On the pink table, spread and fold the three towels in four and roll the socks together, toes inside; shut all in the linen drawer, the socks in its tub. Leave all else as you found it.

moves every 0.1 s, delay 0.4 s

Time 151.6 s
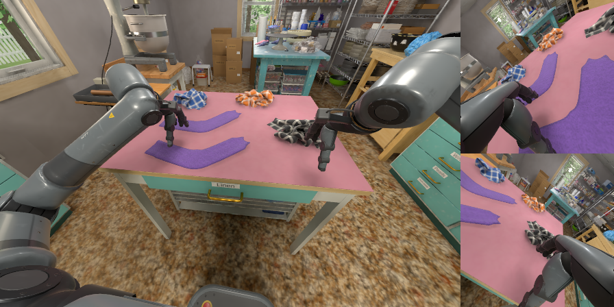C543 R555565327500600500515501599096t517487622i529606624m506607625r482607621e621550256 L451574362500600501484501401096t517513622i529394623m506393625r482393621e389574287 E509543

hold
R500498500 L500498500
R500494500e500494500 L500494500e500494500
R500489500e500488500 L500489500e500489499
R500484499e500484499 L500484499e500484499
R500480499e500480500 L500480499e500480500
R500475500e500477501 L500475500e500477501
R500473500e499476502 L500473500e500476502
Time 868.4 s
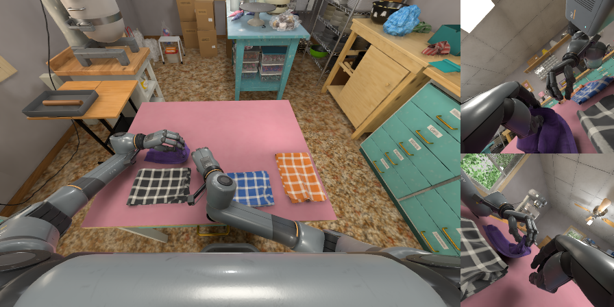C554 R466623333476585547462447576007t517535623i525558625m506558625r486559621e568615257 L444623350578562506438578495003t518457620i525439625m506437625r487444622e390589267 E500554

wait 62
L499500500
L498500500500501499500
L496500500
L495501500500501499500
L494501500500501499500
L494500500500501499500
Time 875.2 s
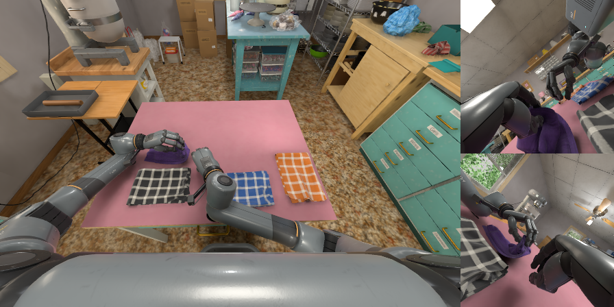C554 R466623333476585547462447576007t517535623i525558625m506558625r486559621e568615257 L444623350578562505438578495003t518457620i525439625m506437625r487444622e390589268 E500554

L493500500500501499500
L493500499500501499500
L494501500500501499500
L495500500
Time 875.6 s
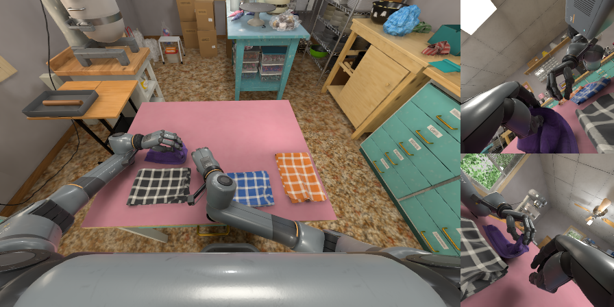C554 R466623333476585547462447576007t517535623i525558625m506558625r486559621e568615257 L441624350579561504439579496003t518457620i525439625m506437625r487444622e391589269 E500554

L497500500
L498500500500500499500
L499500500
hold
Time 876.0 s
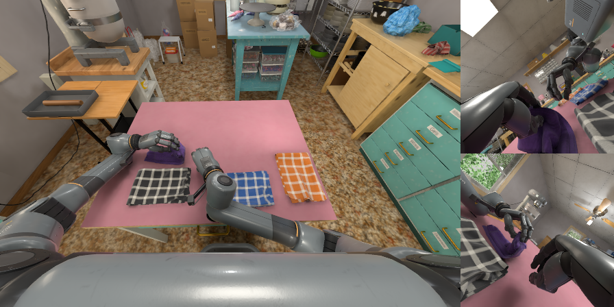C554 R466623333476585547462447576007t517535623i525558625m506558625r486559621e568615257 L439624350580560503440580497003t518457620i525439625m506437625r487444622e391589270 E500554

hold
hold
hold
hold
hold
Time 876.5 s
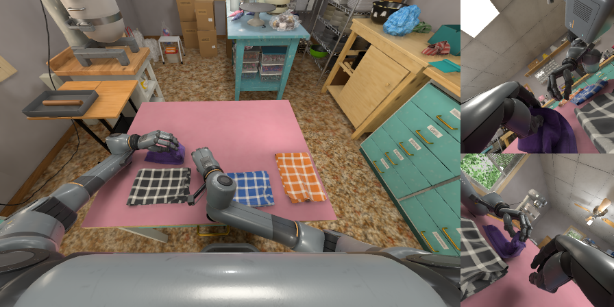C554 R466623333476585547462447576007t517535623i525558625m506558625r486559621e568615257 L438624350581559503441581497003t518457620i525439625m506437625r487444622e391589271 E500554

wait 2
L498500499500501500500
L497500499
L496500499
L495500498500501501500
L494501497500502501500
L494501497500502501500
L494502498500502501500
L493502498500502501500
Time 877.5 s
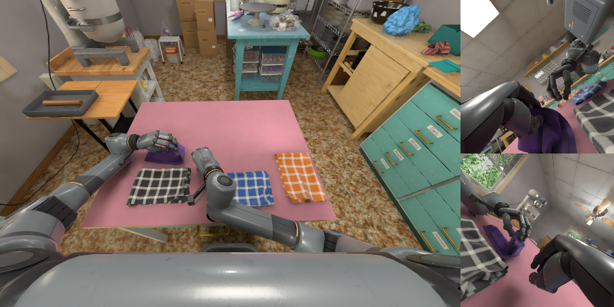C554 R466623333476585547462447576007t517535623i525558625m506558625r486559621e568615257 L436624350580560502441580497003t518457620i525439625m506437625r487444622e391589271 E500554

L494503498500502501500
L494503498500502501500
L495503498500501502500
L496503498500501502500
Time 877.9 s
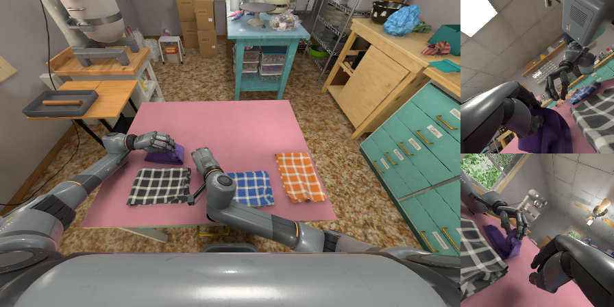C554 R466623333476585547462447576007t517535623i525558625m506558625r486559621e568615257 L433625349579561500439579499003t518457620i525439625m506437625r487444622e391588272 E500554

L497503499
L498502500
L499501500500501500500
hold
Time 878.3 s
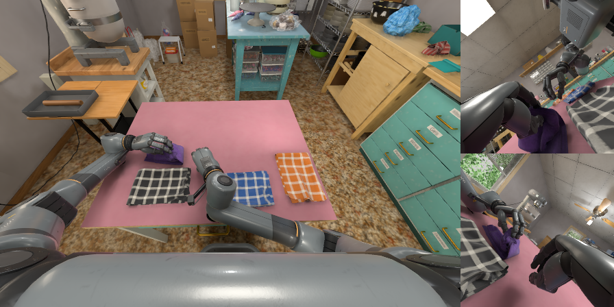C554 R466623333476585547462447576007t517535623i525558625m506558625r486559621e568615257 L431626348578563498437578501003t518457620i525439625m506437625r487444622e391587273 E500554

hold
hold
hold
hold
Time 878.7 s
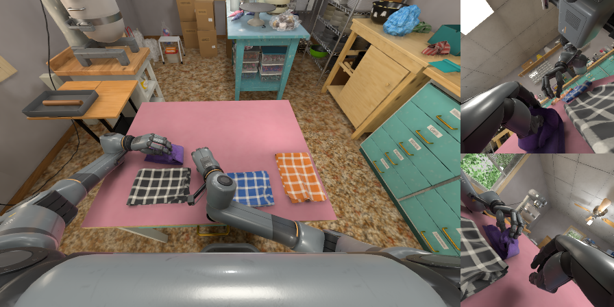C554 R466623333476585547462447576007t517535623i525558625m506558625r486559621e568615257 L430627348577563497437578502003t518457620i525439625m506437625r487444622e392587274 E500554

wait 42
L500501500500500501500
L500502500500500502500
L499502499500500502500
L498503499500500502500
L497504500500500503500
L497504500500500503500
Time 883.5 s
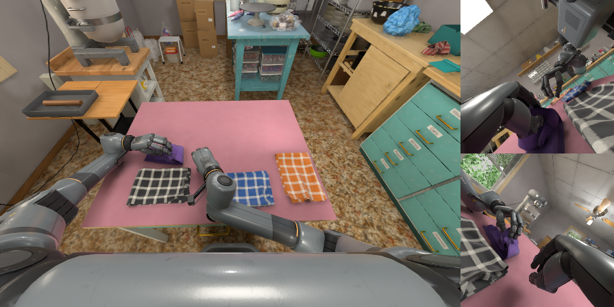C554 R466623333476585547462447576007t517535623i525558625m506558625r486559621e568615257 L430628348576564497436577502003t518457620i525439625m506437625r487444622e392587274 E500554

L497505500500500503500
L498504500500500503500
L499503500500500502500
L499502499500500501500
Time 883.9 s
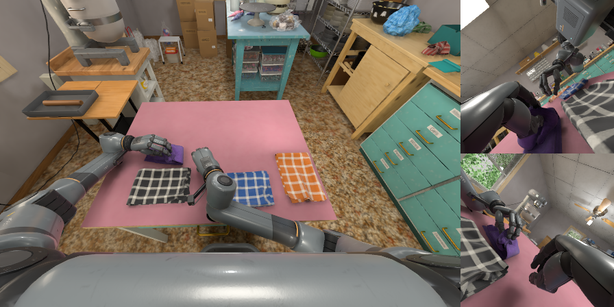C554 R466623333476585547462447576007t517535623i525558625m506558625r486559621e568615257 L429629347574567497433574502003t518457620i525439625m506437625r487444622e391586274 E500554

hold
hold
hold
L500498500500499501500t503479490i499518493m500511495r500500499
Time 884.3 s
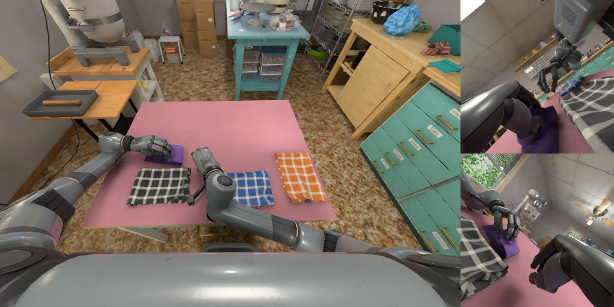C554 R466623333476585547462447576007t517535623i525558625m506558625r486559621e568615257 L428631347572570497430572502003t518457621i525439625m506437625r487444622e391586274 E500554

L499496499500499502500t501491497i499510497m500507497r500497499
L497495499500498502500t499511502i500497500m500497499r499489500
L496493499500498502500t499511503i500498500m500500499r499494500
L494493500500498503500t499517502i501492500m500495499r499491500
L492493500500498503500t499511501i500496500m500499500r500499500
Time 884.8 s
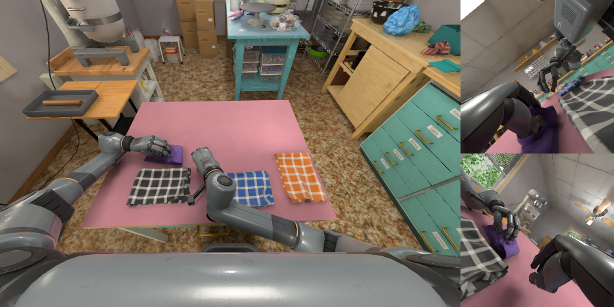C554 R466623333476585547462447576007t517535623i525558625m506558625r486559621e568615257 L428630347571570498430571501003t518458621i525439625m506437625r487444621e389585273 E500554

L492494500500498503500t500511500i501493500m500493500r499494500
L492494500500498504500t500502500i500498500m500498500r500498500
L493492499500497505500t500504500i501494500m500493500r499493500
L494490500500497505500t500501500i500498500m500498500r500497500
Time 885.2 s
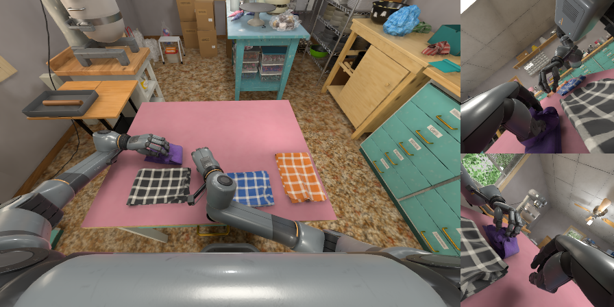C554 R466623333476585547462447576007t517535623i525558625m506558625r486559621e568615257 L426627347568573500427568499022t517472624i525434625m506434624r486434621e386583270 E500554

L495490500500497506500t500505500i501494500m500494500r499494500
L496490500500497507500t500502500i500498500m500498500r500498500
L497489501499496507500t500505500i500495500m500495500r500495500
L498489501499496507500t500502500i500498500m500498500r500498500
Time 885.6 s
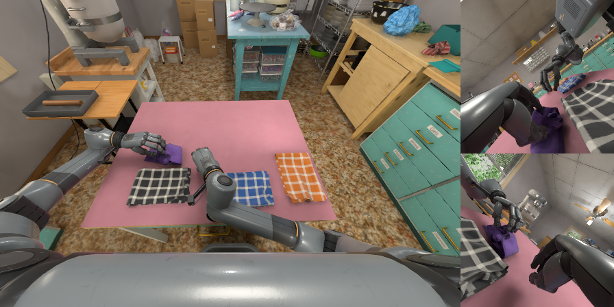C554 R466623333476585547462447576007t517535623i525558625m506558625r486559621e568615257 L422624347563578502422563496034t517479624i526428625m506428624r485429621e382579267 E500554

L499490501500497507500t500504500i500496500m500496500r500496500
L500491501500497506500t500502500i500498500m500498500
L500493501499497504500t500503500i500497500m500497500r500497500
L500495500499498503500
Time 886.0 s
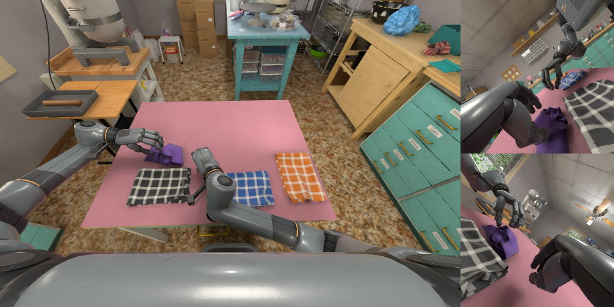C554 R466623333476585547462447576007t517535623i525558625m506558625r486559621e568615257 L420620347554584505417554491042t516483624i526424625m506424625r485424621e378573263 E500554

Lm500499500
hold
hold
L500500501500503500500m500501500
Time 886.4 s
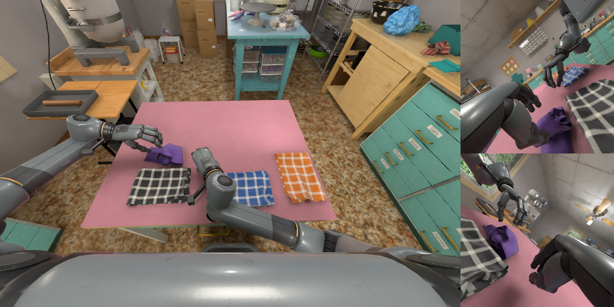C554 R466623333476585547462447576007t517535623i525558625m506558625r486559621e568615257 L420617348547588506413547487049t516486624i526421625m506420625r485421621e376569261 E500554

L499500502500505501500t500499500m500501500r500501500
L498501503500507501500t501495500i500502500
L498502504500509501500t500498500m500502500r500502500
L498504504500511501500t500496500i500503500r500502500
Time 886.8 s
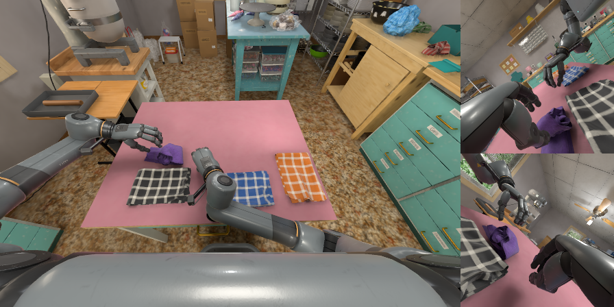C554 R466623333476585547462447576007t517535623i525558625m506558625r486559621e568615257 L420616348546589506412546487050t516486624i527420625m506420625r484420621e376569262 E500554

L499505505500513502500t501490499i500506500m500504500r500503500
L500506505500513502500t500499500i500501500m500501500
L501508505500512502500i500501500m500501500
L502510504500510502500i500499500
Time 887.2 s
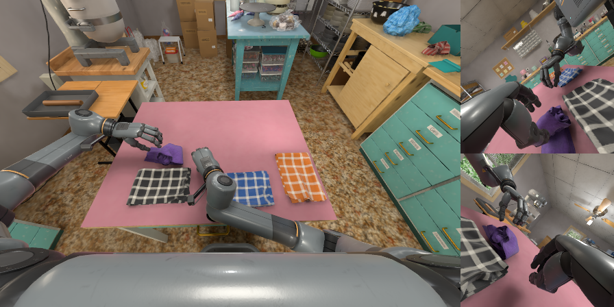C554 R466623333476585547462447576007t517535623i525558625m506558625r486559621e568615257 L419617349545589501411545498046t517484624i526422625m506422625r485421621e380570269 E500554

L503509504500508502500
L504509503500506502500
L504510502500504502500t500501500
L504510501501503503500
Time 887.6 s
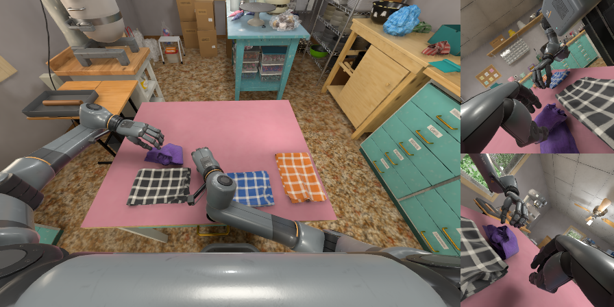C554 R466623333476585547462447576007t517535623i525558625m506558625r486559621e568615257 L419621351543590492411543515041t517481623i526424625m506424625r485424621e386572280 E500554

L505510500501501504500i500499500r500499500
L505509499502500506500
L505509499502500507500t500501500m500499500
L506508499502500508500
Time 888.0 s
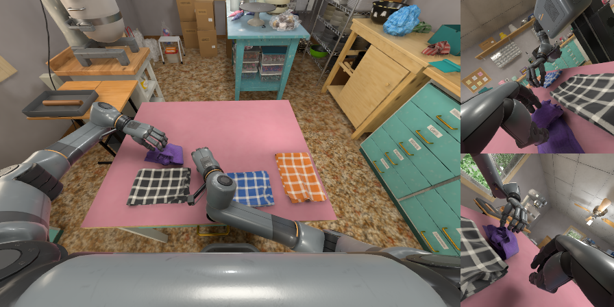C554 R466623333476585547462447576007t517535623i525558625m506558625r486559621e568615257 L420625352539591489411541522042t517482624i526424625m506424625r485424621e390573284 E500554

L506507499502500507500
L504505498502500505500
L502503499501500504500
L501502499
